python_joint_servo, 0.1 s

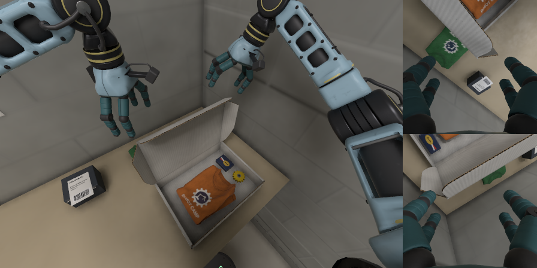R joints 86 25 -53 68 88 -103 -57, 576 -104 410, 7 39 -92, -19 91 37, 91, tips 19 -53 131, 19 53 131, -19 53 131, -19 -53 131. L joints 108 43 -82 103 -72 106 -126, 435 153 411, 0 0 -100, -99 16 0, 93, tips 18 55 132, 19 -54 131, -19 -55 132, -19 54 132. Torso joints 780. Base. Head -3 49. Camera 133 -4 677, 66 -3 -75, -5 -100 0
right.servo_j([1.501, 0.430, -0.929, 1.190, 1.528, -1.791, -0.994])
right.gripper.move(0.091)
right.move_thumb(0.019, -0.053, 0.131)
right.move_index(0.019, 0.053, 0.131)
right.move_middle(-0.019, 0.053, 0.131)
right.move_ring(-0.019, -0.053, 0.131)
left.servo_j([1.886, 0.746, -1.434, 1.801, -1.260, 1.846, -2.192])
left.gripper.move(0.093)
left.move_thumb(0.018, 0.055, 0.132)
left.move_index(0.019, -0.054, 0.131)
left.move_middle(-0.019, -0.055, 0.132)
left.move_ring(-0.019, 0.054, 0.132)
torso.move(0.780)
base.move(0.000, 0.000, 0.000)
head.move(-0.052, 0.851)

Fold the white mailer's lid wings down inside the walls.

right.servo_j([1.578, 0.332, -1.017, 1.063, 1.420, -1.796, -1.110])
right.gripper.move(0.093)
right.move_thumb(0.019, -0.055, 0.131)
right.move_index(0.019, 0.054, 0.131)
right.move_middle(-0.019, 0.055, 0.131)
right.move_ring(-0.019, -0.055, 0.131)
left.servo_j([1.856, 0.771, -1.423, 1.815, -1.286, 1.853, -2.417])
left.gripper.move(0.094)
left.move_index(0.019, -0.055, 0.131)
left.move_middle(-0.019, -0.055, 0.131)
left.move_ring(-0.019, 0.056, 0.132)
